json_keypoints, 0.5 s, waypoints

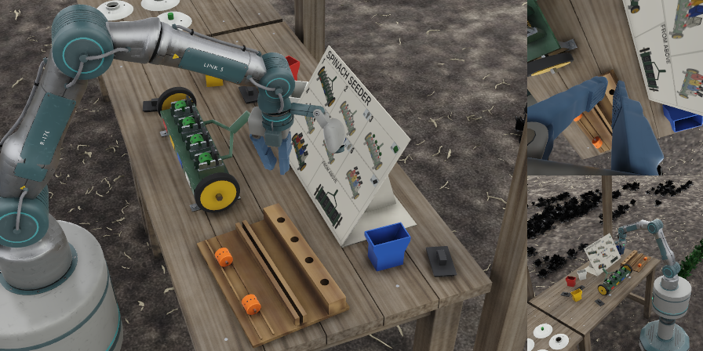R 541 -251 164, 8 4 -100, 52 -86 1, 14. Base. Camera -284 -1196 1196, 48 59 -64, 75 -66 -5
{"arm": {"points": [531.3, -256.4, 283.3, 532.2, -236.9, 163.7, 549.7, -266.0, 163.9]}, "base": [0.0, 0.0, 0.000]}

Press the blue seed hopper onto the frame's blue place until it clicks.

{"arm": {"points": [562.0, -433.5, 265.0, 582.8, -418.2, 146.6, 580.7, -452.1, 146.7]}, "base": [0.1, 0.2, 0.000]}
